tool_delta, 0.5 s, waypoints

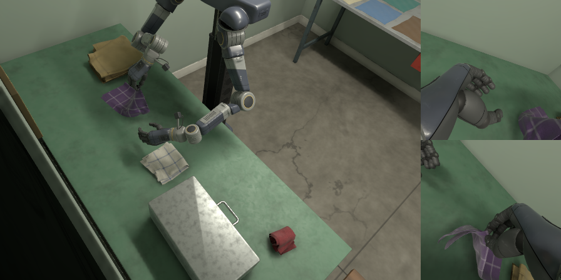R -243 1057 1068, -9 99 10, -77 0 -64, 0, tips 16 47 121, 22 60 125, 4 53 123, -13 52 122, -27 54 110. L -189 1119 870, -62 37 69, 75 0 67, 40, tips 15 -19 124, 21 -75 125, 4 -74 126, -13 -74 122, -28 -77 109. Base. Camera 2041, 8 80 59, 100 -10 0

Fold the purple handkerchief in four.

R479506481501507501500t500503499i499492497m500500500r500500500l500500500 L500500500500500500501t500500500i500501500m500500500r500500500l500500500 B500500500
